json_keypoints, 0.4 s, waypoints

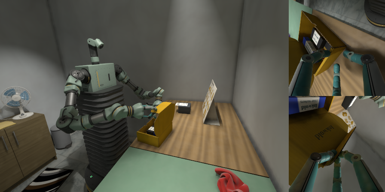R 604 -95 235, 56 80 -20, -5 27 96, 0, tips 0 -8 146, 3 7 145, -6 5 146. L 508 123 66, 15 -63 -76, -85 32 -43, 39, tips 0 27 146, 24 -14 147, -24 -14 146. Base. Camera 965 -792 561, -50 82 -28, 86 50 -7
{"right": {"points": [536.1, -190.8, 258.3, 604.2, -97.2, 225.0, 603.2, -91.8, 244.2], "thumb": [0.0, -8.3, 145.5], "index": [3.5, 6.9, 145.4], "middle": [-5.8, 5.0, 146.3]}, "left": {"points": [490.5, 199.2, 157.2, 482.9, 132.6, 53.4, 533.3, 113.7, 78.8], "thumb": [0.0, 27.4, 146.2], "index": [24.5, -14.0, 146.7], "middle": [-23.7, -14.0, 146.3]}, "base": [0.0, 0.0, 0.000]}

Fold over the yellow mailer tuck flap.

{"right": {"points": [539.1, -191.3, 230.3, 615.7, -104.3, 191.0, 601.4, -85.9, 234.6], "thumb": [0.0, 14.3, 130.7], "index": [-23.3, -13.2, 118.9], "middle": [24.4, -14.2, 118.0]}, "left": {"points": [490.8, 198.6, 155.4, 483.7, 132.7, 51.4, 532.4, 114.1, 75.7], "thumb": [0.0, 27.3, 146.2], "index": [21.2, -9.7, 145.7], "middle": [-23.6, -14.0, 146.3]}, "base": [0.0, -0.1, 0.000]}
